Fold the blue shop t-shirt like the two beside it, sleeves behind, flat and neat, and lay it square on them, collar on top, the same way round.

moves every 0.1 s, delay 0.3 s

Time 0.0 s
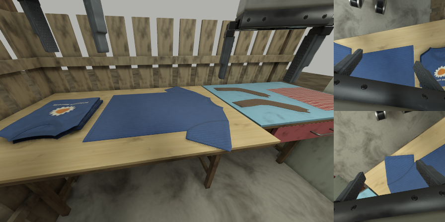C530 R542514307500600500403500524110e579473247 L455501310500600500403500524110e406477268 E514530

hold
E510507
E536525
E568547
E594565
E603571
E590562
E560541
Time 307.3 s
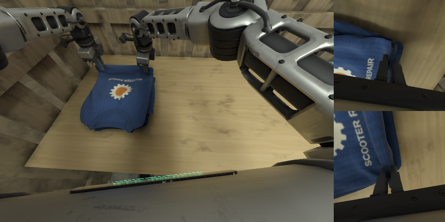C557 R471592372487597522506478597008e530524312 L416592375499599510505490599007e414523298 E494557

R500505504 L500505504
R500504504501500501500 L500505504
R500504503502500501500 L500504504501500500500
R501504503 L501504503
R500503503 L500503502501500501500
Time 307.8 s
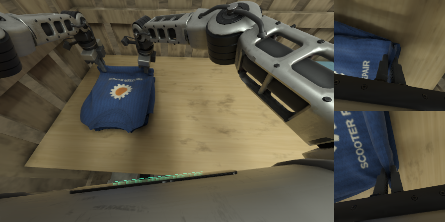C557 R471595374486596525507476597008e530526312 L416595377499599512505488599007e416525299 E494557

R500503503501500501500 L500503503
R500503502 L500502503501500500500
hold
hold
hold
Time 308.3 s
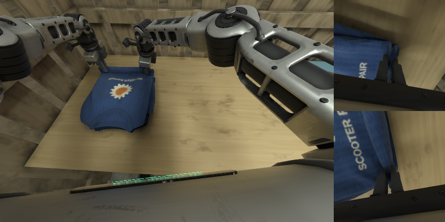C557 R471597376485595527507474596008e530528312 L417597378498599514505487599007e419528300 E494557

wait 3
R500501501500500500538 L499500500500500500539
hold
R499500501501500500500 L500501501501500500500
L500500502
R500499502501500500500 L499499502501500500500
R500500503 L500500502501500500500
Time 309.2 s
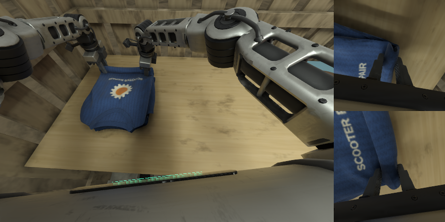C557 R471597376485595527507474596046e530528312 L416597378498599514505486599046e418528300 E494557

R500500504502500501500 L500500503502500501500
R500500504503500502500 L500499505503500501500
R501499506503500502500 L500498506504500500500
R500499507503500502500 L500499507505500500500
R501499507503500501500 L500499507505500501500
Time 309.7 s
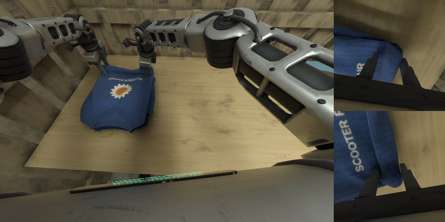C557 R471597377484594530507471595046e531528312 L416597380498599517505483598046e418528300 E494557

R501499507503500501500 L501499507504500501500
R501499506502500501500 L501499506503500500500
R500500505501500501500 L501499505502500500500
R500500503501500501500 L500499503
hold
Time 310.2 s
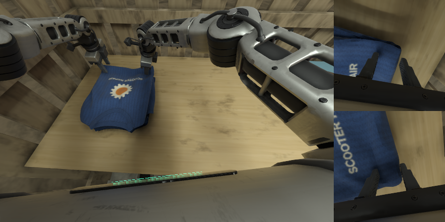C557 R471596381481592535508466594046e531528312 L416596384497597525505476597046e417527300 E494557

hold
hold
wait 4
R499494499499500500500 L500495500
R499487499498500499500 L500490499499500500500
R500483498498500499500 L500485498498500500500
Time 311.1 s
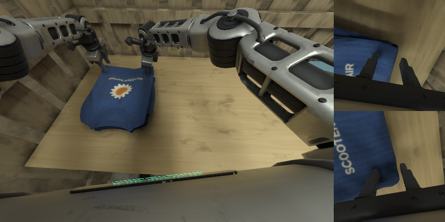C557 R472596382480591536509465593046e532528312 L417596384497597526505475597046e418527300 E494557

R500482497498500499500 L501483498498500500500
R500481496497500498500 L501482497497501499500
R500481493495500497500 L501482494496500499500
R501481491495500497500 L501481492496500500500
R501480489494500497500 L501480489496500500500
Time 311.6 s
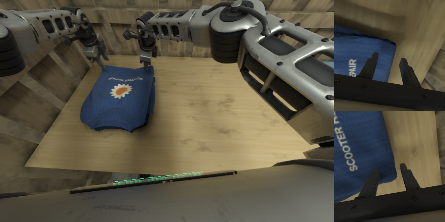C557 R471588381482593533508468594046e531524312 L417589384497597523506477597046e418524300 E494557

R502480486494500497500 L501479485496500499500
R502480483493500496500 L502479482495500499500
R503480481493500496500 L502480480495500499500
R502482479493500496500 L503481478495500499500
R503484478493500496500 L503482476494500499500
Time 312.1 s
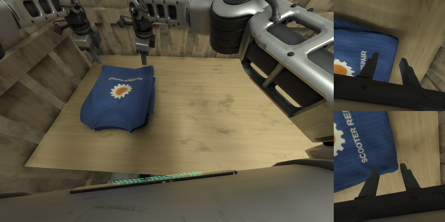C557 R472578375487597523507478597046e530518311 L417578378498599516505484599046e413515297 E494557

R503485476493500496500 L503484476494500500500
R504487475494500497500 L503487475496500500500e486482487
R504489475495500497500 L503489474497500499500
R505490473496500498500e513483500 L503490473497500499500
R505491472496500498500 L502492473
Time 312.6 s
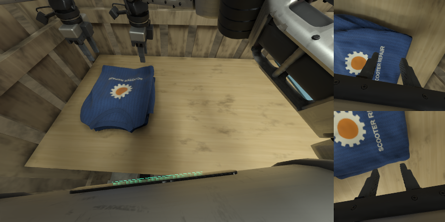C557 R474568363494599510505490599046e533510311 L419569365499600506505494600046e405506290 E494557

R506493472497500498500 L502493473498500500500
R505494473497500499500 L503493473
R505495475497500499500 L503495475498500500500
R505496476 L502496477
R504497479498500499500 L502498481
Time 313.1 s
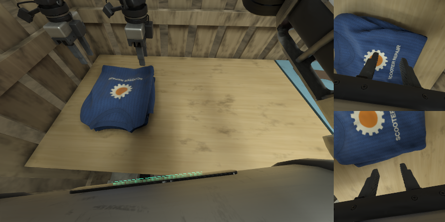C557 R476564348498600504505496600046e541502310 L420564351499600502505498600046e396500281 E494557

R504498484498500499500 L501498484499500499500
R502499491 L501499491
L500500497499500500500
R500500500
hold
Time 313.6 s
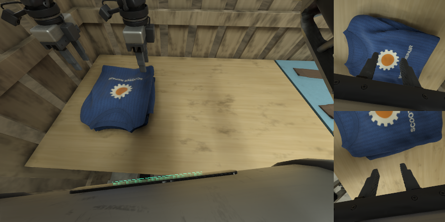C557 R479562337500600500505500600046e545499310 L421562340500600501505499600046e390498275 E494557

R500501500500500500526
R502504499
R505508498
R507512497
R508514496
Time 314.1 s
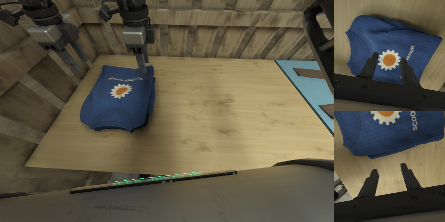C557 R479562337500600500505500600072e546499310 L421562340500600500505500600046e391498275 E494557

R509517496
R510519495
R509520495
R509522495
R508524494499500500500e505506502
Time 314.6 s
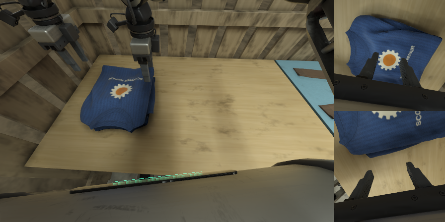C557 R483570335500600500505500600072e550501311 L421562340500600500505500600046e391498275 E494557

R507525494
R506526495
R505527494
R504527493
R504527494
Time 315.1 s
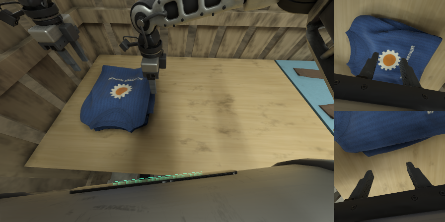C557 R487582332500600499505501600072e553506313 L421562340500600500505500600046e391498275 E494557

R503526495
R502525496
R501523497
R501521499
R500519500
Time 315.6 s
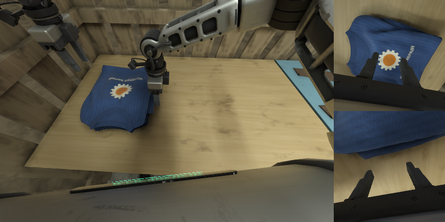C557 R489597329500600499505501600072e553512314 L421562340500600500505500600046e391498275 E494557

R499517500
R499515500
R499512500
R499506500
hold
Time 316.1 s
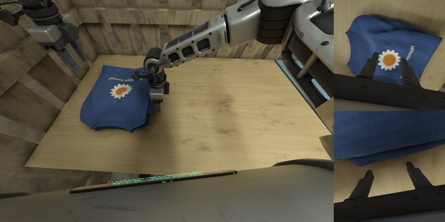C557 R489608328500600499505501600072e551519315 L421562340500600500505500600046e391498275 E494557

hold
R499500501
R497500501
R496500500
R495500500501500500500
R495500500
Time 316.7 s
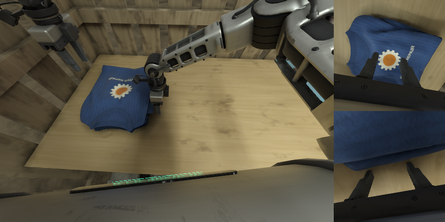C557 R489610328500600499505501600072e550520315 L421562340500600500505500600046e391498275 E494557

R495499500
R494499500
R494499501
R494499501
R494498500
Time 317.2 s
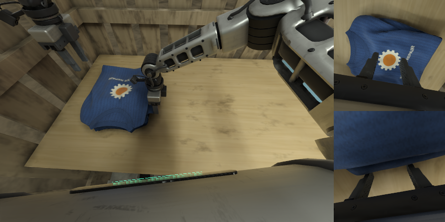C557 R486610328500600500505500600072e548520315 L421562340500600500505500600046e391498275 E494557

R494497500
R494497500
R494497501
R495497501
R495497500
